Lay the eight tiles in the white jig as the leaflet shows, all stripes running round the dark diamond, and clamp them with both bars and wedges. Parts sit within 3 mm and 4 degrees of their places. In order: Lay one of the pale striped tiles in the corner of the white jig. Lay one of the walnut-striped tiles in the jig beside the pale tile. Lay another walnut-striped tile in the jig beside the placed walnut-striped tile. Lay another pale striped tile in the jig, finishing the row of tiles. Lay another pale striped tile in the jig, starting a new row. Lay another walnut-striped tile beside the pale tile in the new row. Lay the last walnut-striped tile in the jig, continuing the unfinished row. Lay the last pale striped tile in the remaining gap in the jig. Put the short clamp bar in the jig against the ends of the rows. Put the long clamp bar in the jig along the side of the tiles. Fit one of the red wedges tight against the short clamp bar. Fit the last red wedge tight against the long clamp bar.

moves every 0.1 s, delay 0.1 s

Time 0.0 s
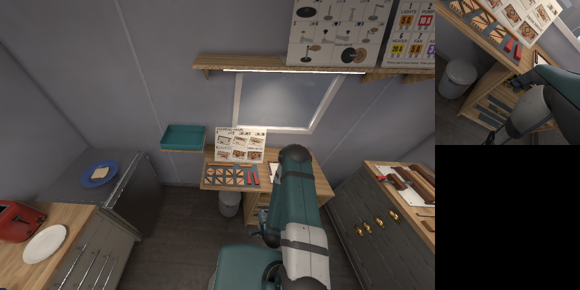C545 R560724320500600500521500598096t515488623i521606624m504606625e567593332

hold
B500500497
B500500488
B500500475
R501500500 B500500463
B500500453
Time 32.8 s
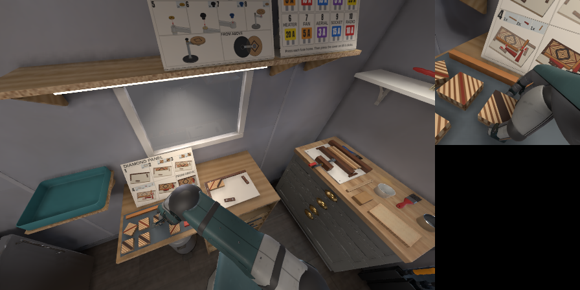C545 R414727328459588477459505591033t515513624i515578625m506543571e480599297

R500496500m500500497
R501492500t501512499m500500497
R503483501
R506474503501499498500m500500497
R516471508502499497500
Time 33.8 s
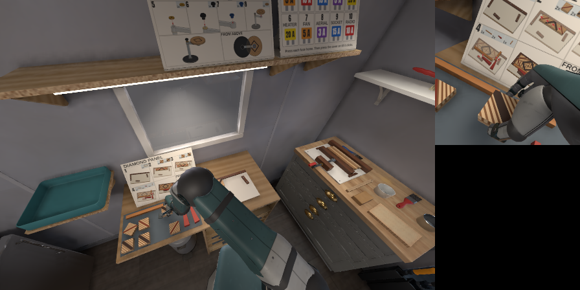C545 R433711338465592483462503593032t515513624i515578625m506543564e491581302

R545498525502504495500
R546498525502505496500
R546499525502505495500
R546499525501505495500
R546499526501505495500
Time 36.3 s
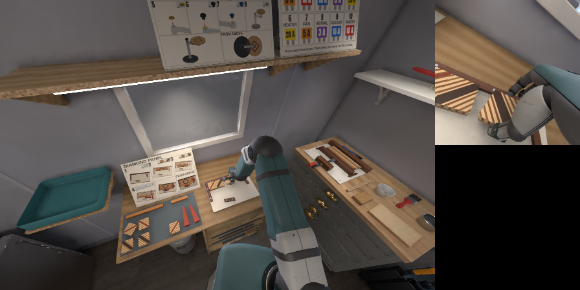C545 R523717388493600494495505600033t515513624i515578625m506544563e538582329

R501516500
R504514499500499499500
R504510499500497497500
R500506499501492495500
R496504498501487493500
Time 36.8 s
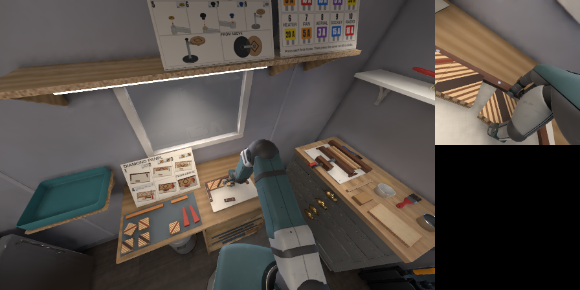C545 R524723388498600495488505599033t515513624i515578625m506544563e537587331

R493502497501485491500
R492501496502484491500
R491500496502486492500
R491500497502488494500
R492500497501492496500
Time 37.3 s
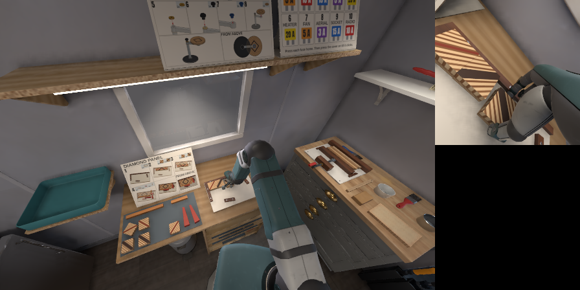C545 R520723386513599500463505593033t515513624i515578625m506544563e534587330

R494500497t501510499i500491499
R496500498500499500500t500503500i500497500
Rt500499500i500501500
Rt501497500i501503500
Rt501496500i501503500
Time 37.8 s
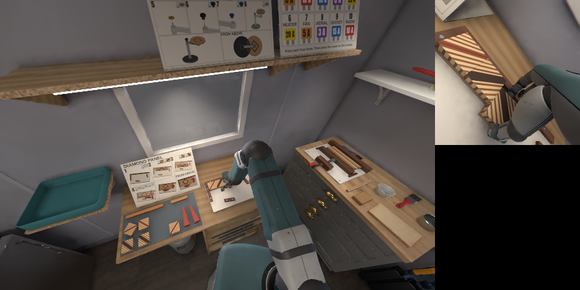C545 R519723385515599501460505591036t515511624i515580625m506544563e533587330

hold
Rt500499500i500502500m500499503
Rt500501500m500500506
Rt500501500i500503500m500500507
R500499500501500500500i500502500m500500506
R500499499503500501500m500500505
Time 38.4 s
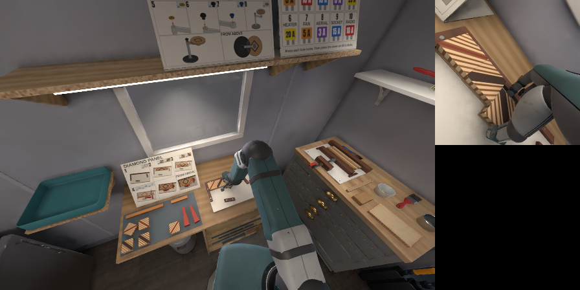C545 R518723386515599501460505592039t515509624i515583625m506544568e533587330

R501498498508500502500m500500504
R502497498513500503500
R504496498516501504500
R505496498516502504500
R504497500512502503500
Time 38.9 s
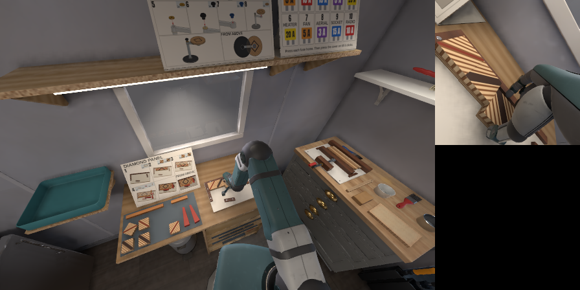C545 R519722385511598518461487591039t515509624i515584625m506544574e533588330

R502498503507501502500
R498500506504501501500
R495501509501500501500
R495501509500500501500
R496501506
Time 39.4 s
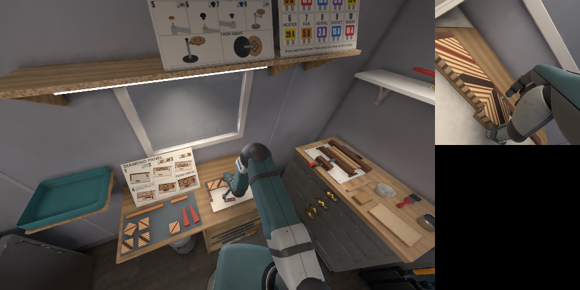C545 R519721389507595530463474589039t515509624i515584625m506544574e533591331

hold
hold
hold
R500498498
R500494497
R498486495499500501500
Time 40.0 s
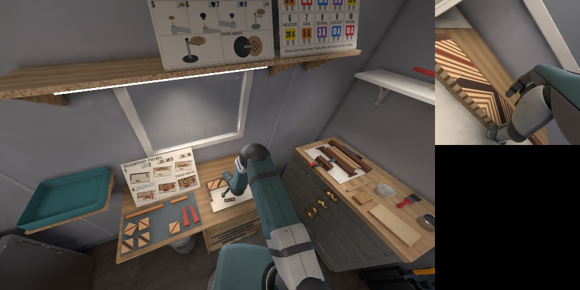C545 R518721389506595530463474589039t515509624i515584625m506544574e533591331

R492480493499500503500
R480480487498500505500
R468485481497499507500
R459492478496498507500
R455497476496497508500t500499500i500501500
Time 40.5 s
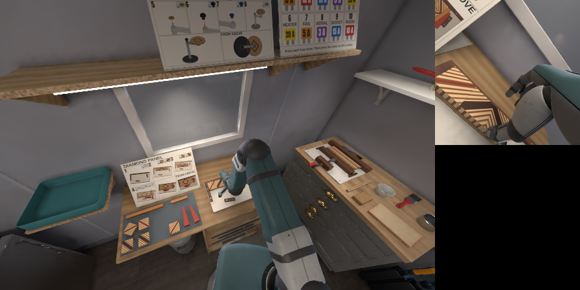C545 R509712383499596527465474590039t515509624i515584625m506544574e528583327

R454500475496497508500
R454500475495496507500
R454500474495496507500
R453500474495496507500
R453500474494497507500
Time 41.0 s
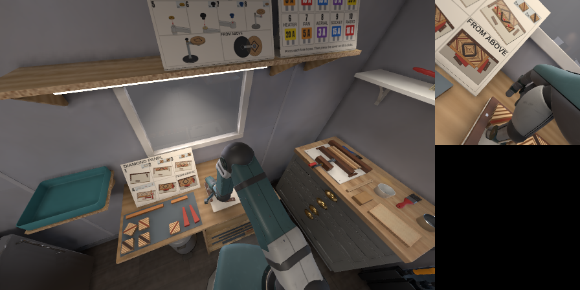C545 R482712368483597518462477590040t515509624i515585625m506544574e512581319

R453500474494497507500
R453500474494497507500
R453500474494497506500t500499500i500501500
R453500474494497506500
R453500474493497506500
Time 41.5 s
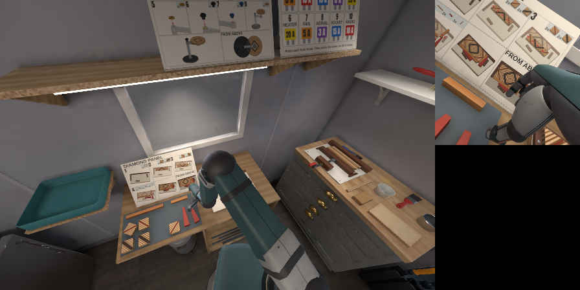C545 R459712356472596506459482590041t515508624i515585625m506544574e501582313

R454500474493497505500
R454500475493497505500
R453500475493498505500
R453500474493498505500
R454500474493498504500
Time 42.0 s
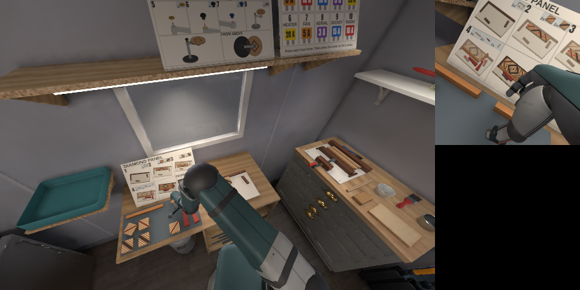C545 R430712340462592491456490589042t516508624i515586625m506544574e488585301

R454500474492499504500t500499500i500501500
R454500475492499504500
R454502475493500504500
R458506477493500503500
R464511479493500502500
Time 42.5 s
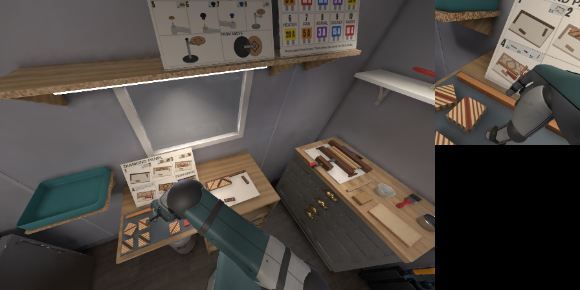C545 R405713326456587478455500589043t516507624i515587625m506544574e479592292

R475513486495501502500
R487512493497501502500
R496507497
hold
hold
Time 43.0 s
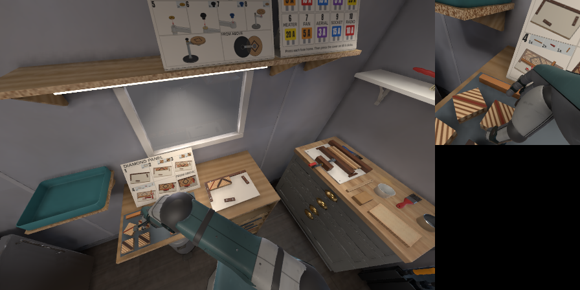C545 R396718320454584473456505590043t516507624i515587625m506544574e476599289

R500500500
R500501500
R500506501
R500511501
R500516501
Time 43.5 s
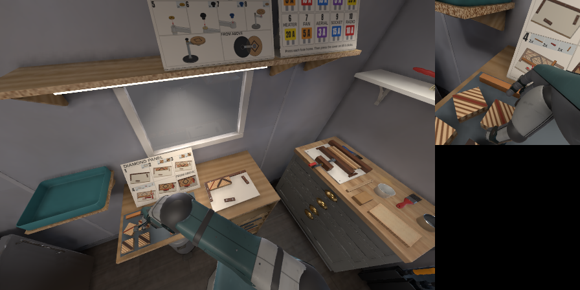C545 R395719321454584473456505590043t516507624i515587625m506544574e475600290

R500518501t500505500i500495500
R500514500
R500507500i500495500
Rt500504500i500496500
hold
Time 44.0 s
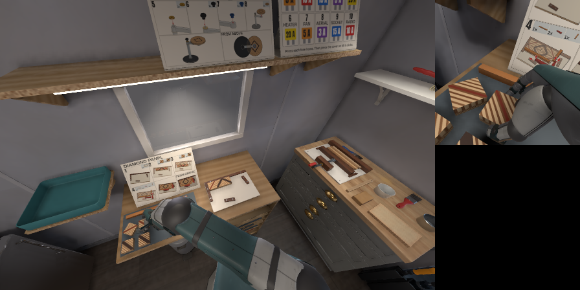C545 R395727321454584473456505590036t516512624i515581625m506544574e475607290

Rt500503500i500499500
Ri500496500
Rt500507499i500491499m500500497
Rt500511499i501487499
Ri501489499m500500497
Rt501513499i502487499m500500497
Rm500500497
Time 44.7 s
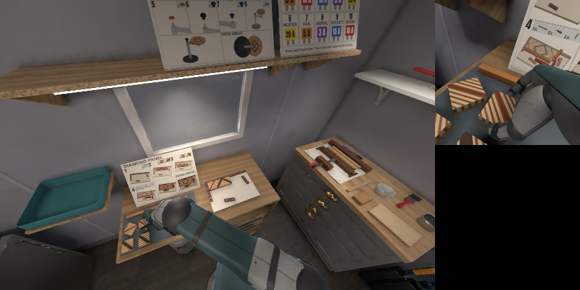C545 R395727321454584473456505590033t515513624i515579625m506544571e475607290

R501497500m500500497
R501492500m500500497
R503482501500500499500
R507474503i500487498m500500497
R516471508502500498500
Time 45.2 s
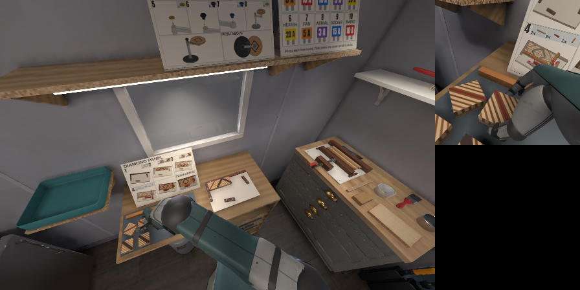C545 R396721321454585473456505590032t515514624i516579626m506544566e476599290

R527474514502501497500m500500497
R537483519502502497500
R543492521502503497500t501511499i501489499m500501498
R546497522502504496500
R546498523502504496500i501490499
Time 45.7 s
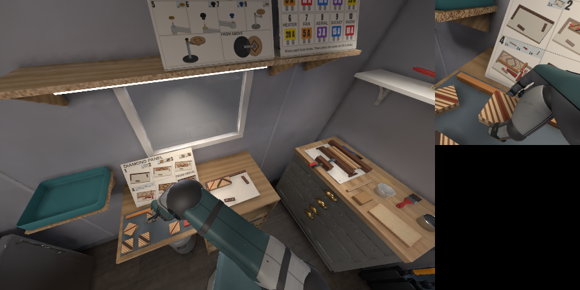C545 R414712330458588478460503592033t515513624i515579626m506545563e484586296

R546499523502505496500t501510499
R547499524502505496500
R546498524502505496500
R547499524501506496500
R547499524501506496500
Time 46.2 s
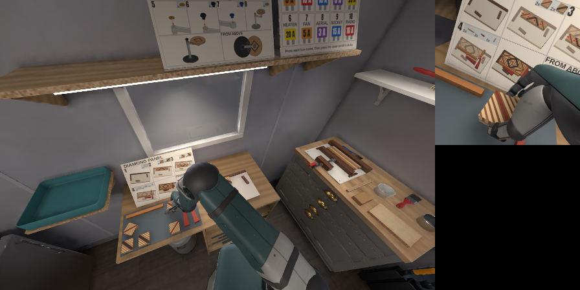C545 R437711342462591485468503595033t516513624i515579626m506545562e492581304

R547499524501506496500t500510499
R547499524501506496500
R547498524501506496500
R547499524501506496500
R547499524501507496500
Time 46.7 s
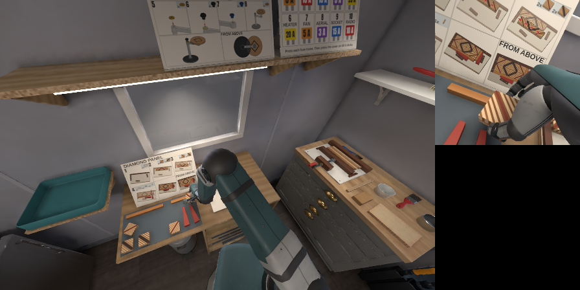C545 R465711356468594491481503598033t515513624i515579626m506545562e507577314

R547499524501507496500
R547499524500507496500
R548499525500507496500
R548499525500507496500
R548499524500507496500
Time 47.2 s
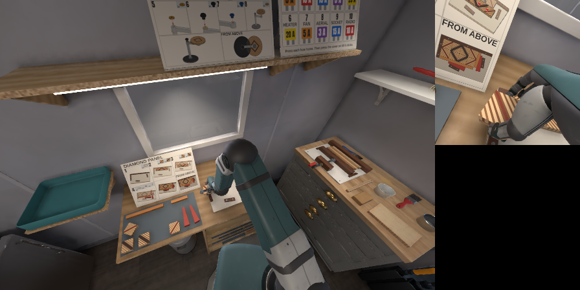C545 R488710368473596495493503600033t515513624i515579626m506545562e518575320

R548499524500506496500
R548499524500506496500
R548499524499506496500
R548499524499506496500
R548500524499506496500
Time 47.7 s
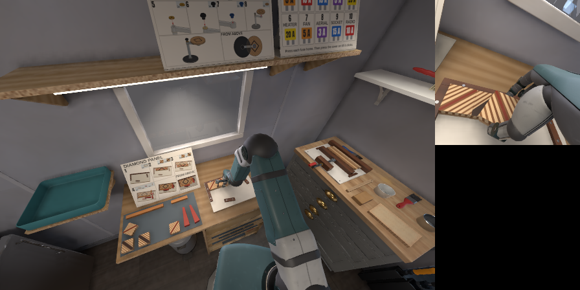C545 R513710381479598497505504600033t515513624i515579626m506545562e533575325

R545504522499505497500
R540507520499504497500
R529510514500503498500
R517511508500501499500
R508506503500500499500
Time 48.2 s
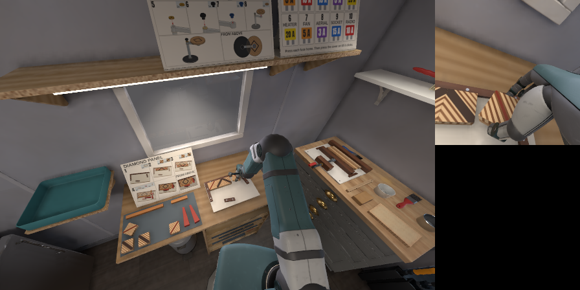C545 R535713392484599497514505599033t515513624i515579626m506545562e545580328

hold
R501500500
hold
hold
R499504500
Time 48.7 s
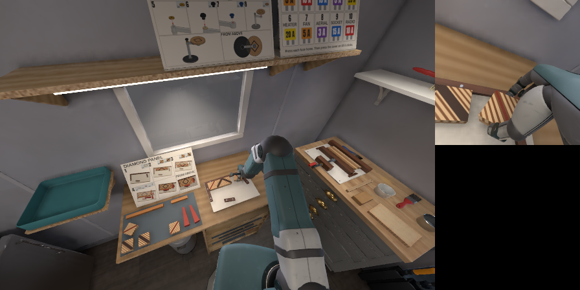C545 R537715393485599497515505599033t515513624i515579626m506545562e546581329

R498509501
R499513501
R501515500
R504514499500498498500
R505511498500496497500
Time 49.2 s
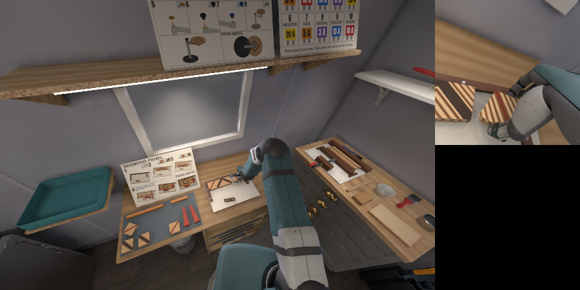C545 R536720393485599497515505599033t515513624i515579626m506545562e546586331

R502507498500493495500
R498504498499489493500
R495503498499486491500t498511499
R494502498500484491500i502489499
R493501498501484490500
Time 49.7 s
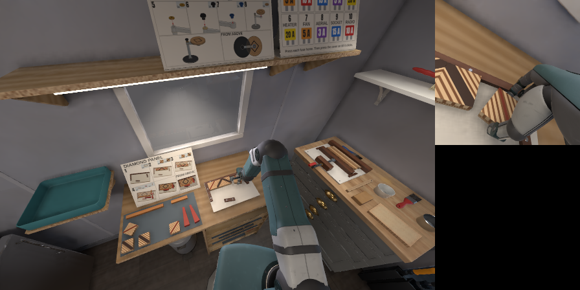C545 R537723393497600495499505600033t516513624i514579626m506545562e545588332

R492500497501484491500
R492500497502484491500t501510499
R493500497502484491500t501512499
R492500497502486492500i501488498
R492500496502489494500
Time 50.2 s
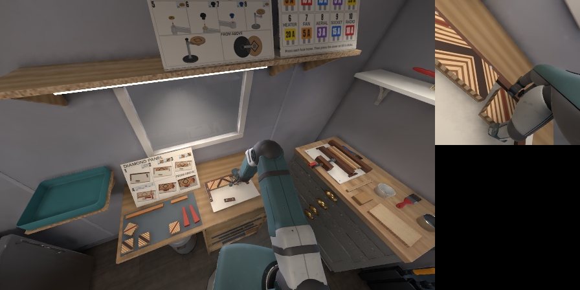C545 R534723391516599500469505595033t514513624i516579626m506545562e542588332

R493500497501494497500t501510499i500489499
R495501498t501508499i500493499
R497501499t500503500i500498500
Rt500499500i501501500
Rt500497500i501503500
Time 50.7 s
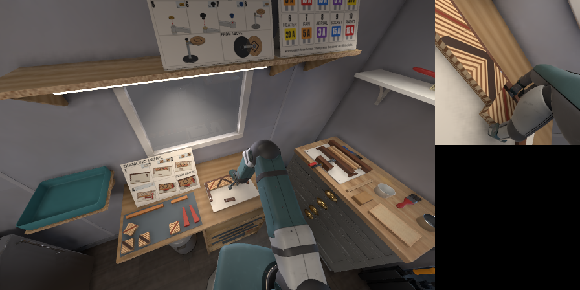C545 R531724390521598504460505591034t514513624i515579625m506545562e539588331

Rt500496500i500504500
R500499500i500503500
Rt500499500i500502500m500499503
Rt501500500m500498507
Rt501500500i500501500m500498508
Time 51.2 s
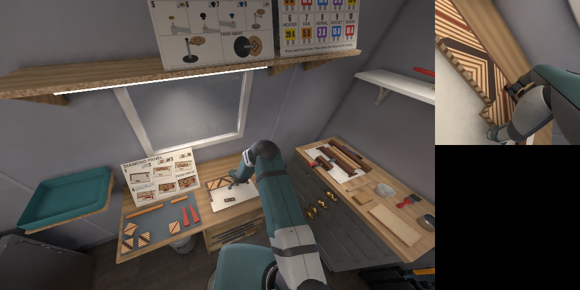C545 R531723390521598504460505591039t514509624i515583625m506544564e539588331

R500500500501500500500m500499507
R500499499504500500500m500501505
R500498498509500501500
R501497497514500502500m500501502
R504496498516501502500m500500501
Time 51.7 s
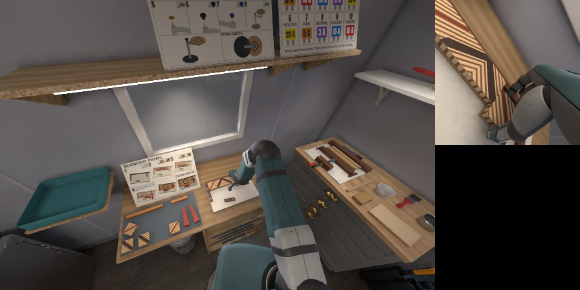C545 R531723390519597513460496591040t515509624i515584625m506544573e539588332

R506496499516502503500
R505497501512502503500
R502498503507501502500
R498500507
R495501509501500501500
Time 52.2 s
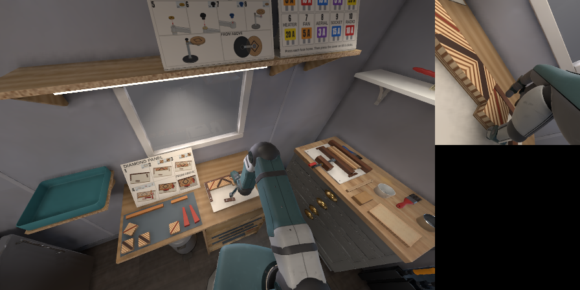C545 R532721391516593533463475589040t515509624i515584625m506544574e540592333

R495501508
R496501505500500501500
R497500503
R499500501
hold
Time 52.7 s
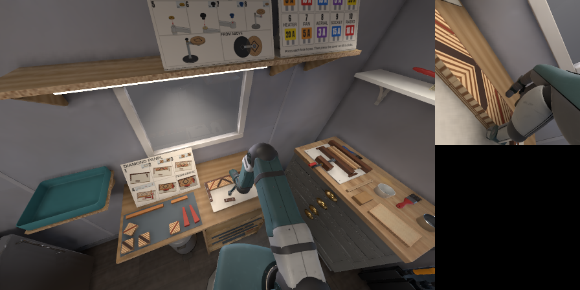C545 R530721395515593533463474589040t515509624i515584625m506544574e539593333

hold
R501498498
R500495497
R498487495
R493480493499499500500
R480480488498496500500
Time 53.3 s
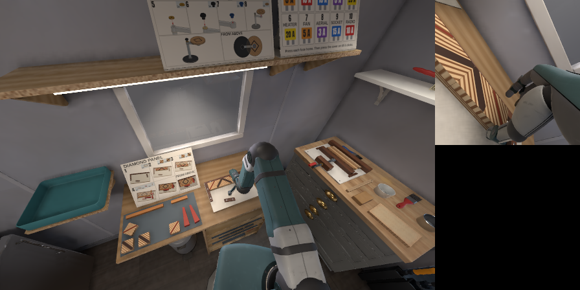C545 R530717393514593533463474589040t515509624i515584625m506544574e539587331

R468484483497494500500i500501500
R459491480497492500500
R455497477497491500500
R453499476497490501500
R453499476497490501500
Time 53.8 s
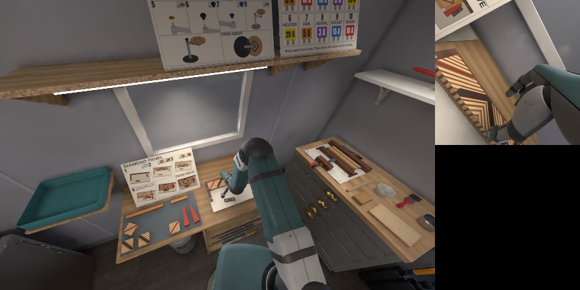C545 R513712384510595530452478585040t515509624i515585625m506544574e529581327

R453500476496490500500
R452500475496490500500
R452500475497490500500
R452500475497490500500t500499500
R452500475497490500500
